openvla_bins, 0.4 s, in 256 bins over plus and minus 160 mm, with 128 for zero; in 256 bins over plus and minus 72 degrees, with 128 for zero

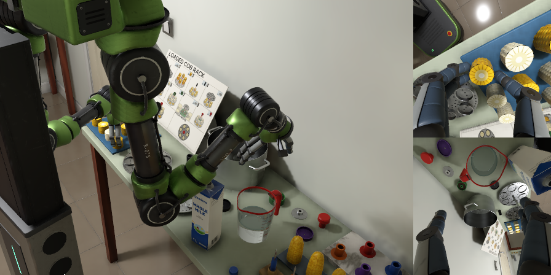R 168 46 1229, -12 58 81, -96 14 -24, 126, tips 0 -75 145, 12 74 147, -12 74 147. L -355 5 1717, -3 82 57, -8 -57 82, 42, tips 0 30 146, 12 -29 146, -12 -29 146. Base. Camera 1902, 3 -82 -57

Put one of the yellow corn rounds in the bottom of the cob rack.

128 128 128 128 128 128 255 128 128 128 128 128 128 128 128 128 128 128 128 128 128 128 45 128 124 127 128 131 127 128 131 127 128 128 128
